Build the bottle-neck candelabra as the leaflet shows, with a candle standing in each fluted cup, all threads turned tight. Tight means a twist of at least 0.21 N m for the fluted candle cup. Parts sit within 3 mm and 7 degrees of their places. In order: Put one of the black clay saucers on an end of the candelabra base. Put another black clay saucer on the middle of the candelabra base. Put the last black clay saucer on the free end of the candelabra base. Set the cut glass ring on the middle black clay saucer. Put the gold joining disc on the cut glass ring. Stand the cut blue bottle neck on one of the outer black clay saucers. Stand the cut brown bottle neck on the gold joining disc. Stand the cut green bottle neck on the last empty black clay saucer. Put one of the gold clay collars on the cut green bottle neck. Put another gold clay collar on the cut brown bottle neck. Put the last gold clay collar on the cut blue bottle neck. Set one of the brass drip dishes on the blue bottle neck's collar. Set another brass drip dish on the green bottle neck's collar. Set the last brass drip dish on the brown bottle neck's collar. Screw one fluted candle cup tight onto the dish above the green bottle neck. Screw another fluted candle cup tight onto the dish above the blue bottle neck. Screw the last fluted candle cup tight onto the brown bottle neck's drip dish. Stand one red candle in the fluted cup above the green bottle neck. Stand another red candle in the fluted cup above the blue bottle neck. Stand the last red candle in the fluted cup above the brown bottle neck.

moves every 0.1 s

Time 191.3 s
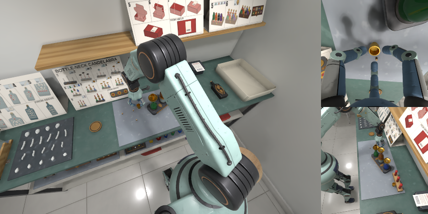C557 R455671368500600500498500400040t500472646i524514646m476514646e497548319 E480557

hold
R501501500
R500506501501501499500
R500512501t500504500i496498500m504498500
R500515500
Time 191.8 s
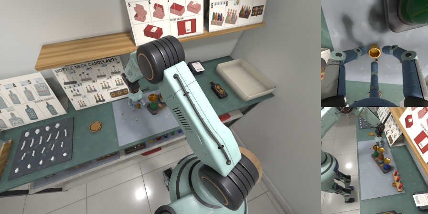C557 R455674368500600500498500400038t500473646i524513646m476513646e496550320 E480557

R500514500i496498500m504498500
R500508500t500504500i496498500m504498500
R500503500i496498500m504498500
Rt500504500i496498500m504498500
Rt500504501i496498500m500500499
Rt500499500i498499499m502499499
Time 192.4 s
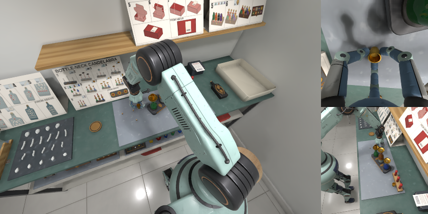C557 R455678368500600500498500400027t500479647i519511647m481511647e496552321 E480557

Rt500504498i492496496m509495496
Rt500508496i488493494m514492494
Rt500509496
Rm511494495
Ri489495495
